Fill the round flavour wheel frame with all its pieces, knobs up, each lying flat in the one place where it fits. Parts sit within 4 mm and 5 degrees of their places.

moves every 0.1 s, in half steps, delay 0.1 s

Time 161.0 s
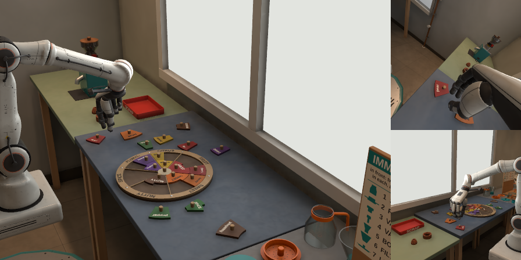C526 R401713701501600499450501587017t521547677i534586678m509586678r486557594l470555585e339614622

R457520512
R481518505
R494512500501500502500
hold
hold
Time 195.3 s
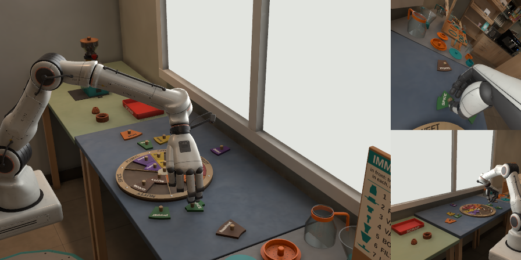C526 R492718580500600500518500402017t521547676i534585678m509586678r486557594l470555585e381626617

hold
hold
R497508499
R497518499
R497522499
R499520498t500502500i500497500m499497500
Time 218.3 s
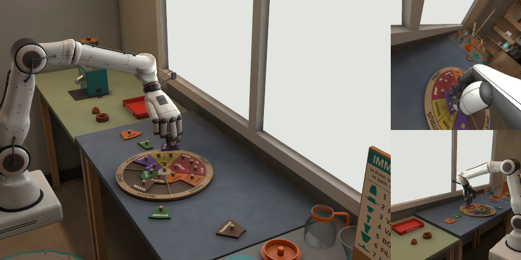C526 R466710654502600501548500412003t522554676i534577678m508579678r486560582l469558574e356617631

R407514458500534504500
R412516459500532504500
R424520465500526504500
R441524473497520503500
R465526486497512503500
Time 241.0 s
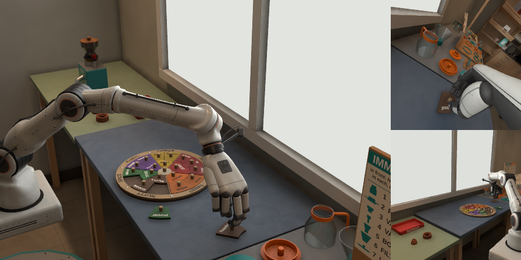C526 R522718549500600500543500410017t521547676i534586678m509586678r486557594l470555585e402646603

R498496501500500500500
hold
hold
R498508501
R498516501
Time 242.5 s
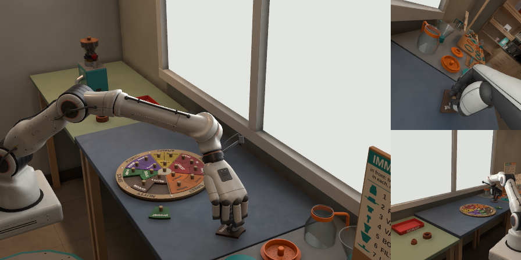C526 R522725549500600500543500410004t521551677i534576678m509578678r486557594l470555585e403647602

Rr500500496l501500496
R496484501t501506498m500498499r500500496l501501496
R493470505500496500500i499497499m500497499r500500496l501501496
R487450511500488500500t500505499r500500496
R479442517500482500500r500501496l500501497
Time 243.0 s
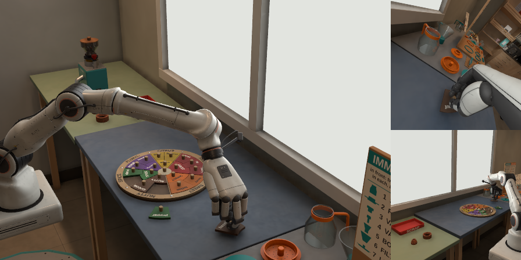C526 R521719550500600500547500412003t522553676i533576678m509579678r486557587l470557578e401644603

R469454525499472498500r500501496l500501497
R463478531500466500500
R460488535500462500500r499501497l500501498
R460490537502462499500
R460490535502462499500r499502498
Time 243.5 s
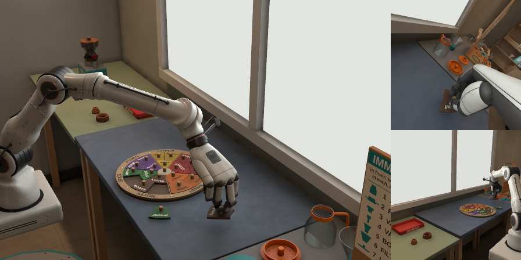C526 R512713558500600500572500431003t521553676i533576678m509579678r486558582l469558575e386630606

R462490534502464499500
R460490535502462499500
R460490535502462499500
R460490535502462499500
R462492534501462502500
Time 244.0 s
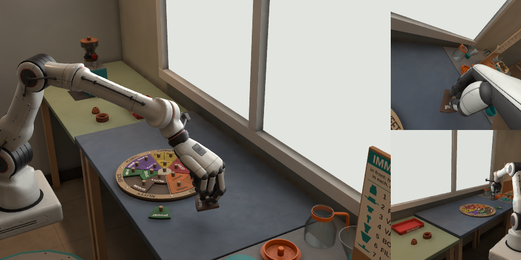C526 R502711568501600499592499460003t521553676i533576678m509579678r486559582l469559574e372622608

R462492534501464502500
R460494537503462501500
R462496536504462500500
R462498536503462501500
R462500534503462501500
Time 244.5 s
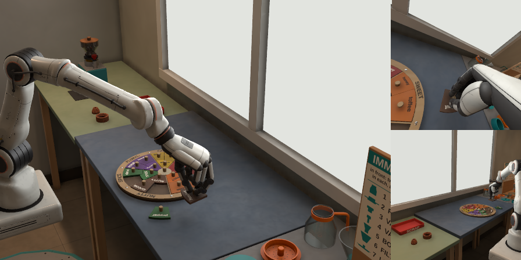C526 R492710577500600499600500494003t521553676i533576678m509579678r486559582l469559574e364619609

R462500536503462501500
R462502536503462501500
R462504536503462501500
R462506534503462501500
R462506536503462501500
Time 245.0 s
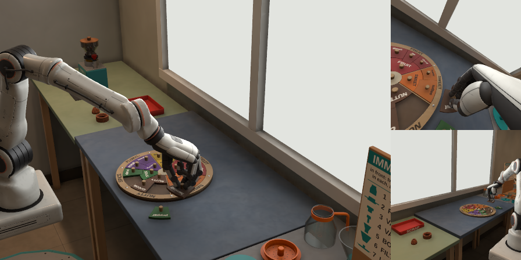C526 R481711586501600499596500529003t521553676i533576678m509579678r486559582l469559574e359617610

R462506536503462501500
R462506536503462501500
R462506534503462501500
R460506537503462501500
R462504536501462504500
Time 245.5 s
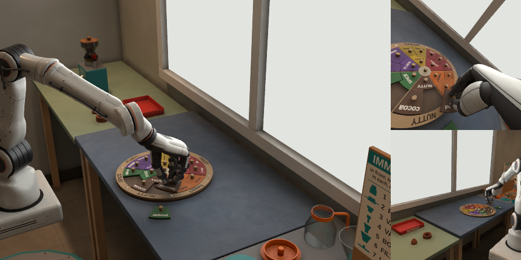C526 R471713596502600499579499561003t521553676i533576678m509579678r485559582l469559574e356616610

R463506533501462504500
R468512529503468503500
R473520525503474501500
R481524518501482502500
R490522508501490502500
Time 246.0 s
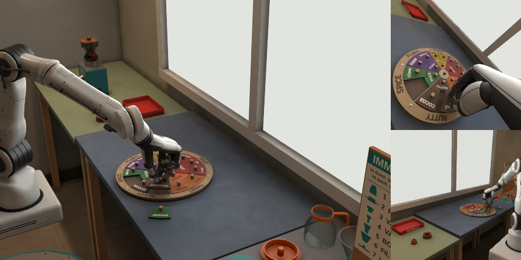C526 R464717603501600499560500580003t521553676i533576678m509579678r485559582l469559574e357617610

R495514504
hold
R498498501501500502500
hold
hold
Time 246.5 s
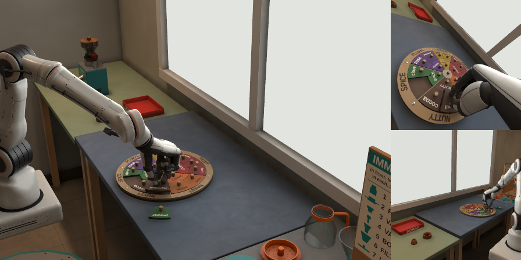C526 R463719603500600500559500581003t521553676i533576678m509579678r485559582l469559574e358617610

R500502500503498501500
R500506500503496503500
R500508500501496502500
R498506501
R498508501
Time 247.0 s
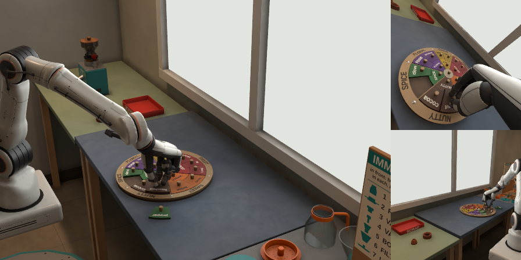C526 R463720603499600501557500582003t521553676i533576678m509579678r485559582l469559574e360618609

R498508501
R498506501
R498504501
R500502500
hold
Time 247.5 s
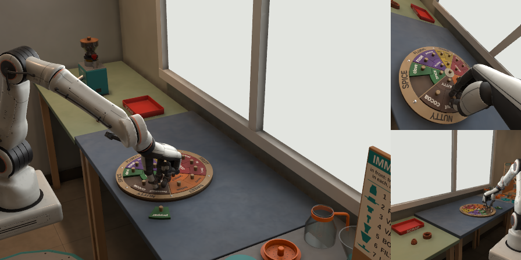C526 R463722603499600501557500582003t521553676i533576678m509579678r485559582l469559574e361618609

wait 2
R498500501t500503499i500499499m500499499
R498502501t499500500i500499500m500499500
Rt500499500i500501500m500501500
Rt500498500i500502500m500502500
R498500501t500497500i500503500m500503500
R497496499t500496500i500503500m500503500
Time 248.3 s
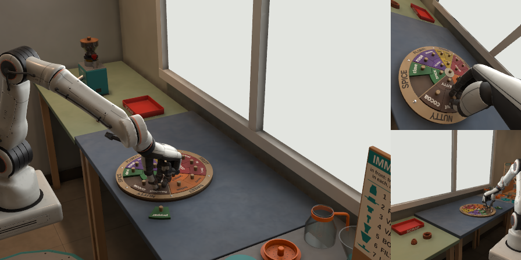C526 R463722603499600501557500582007t521551676i534578678m509581678r485559582l469559574e361618609

R499484498t500494500i500509500m500505500r500498503l501498503
R500472494499502498500t500496500i500507500r500498506l500498505
R500460478499510498500t500499500i500504500m500502500l500499505
R502456461500518500500l500500504
R507464440500524500500r500500503
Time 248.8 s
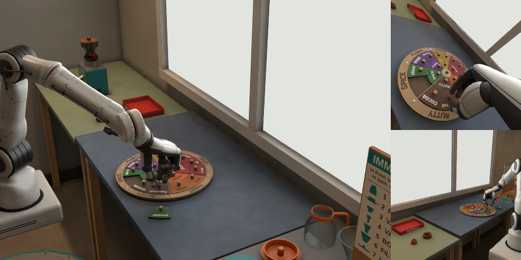C526 R464715598499600501563500578018t521547676i534586678m509586678r486558588l469557580e358617609

R508482424500530500500r500500503l501500502
R508496420500532500500r500500503l501500502
R508506420498532501500r500500503l501500502
R507514429497530499500r500500503l500499502
R506518444497524499500
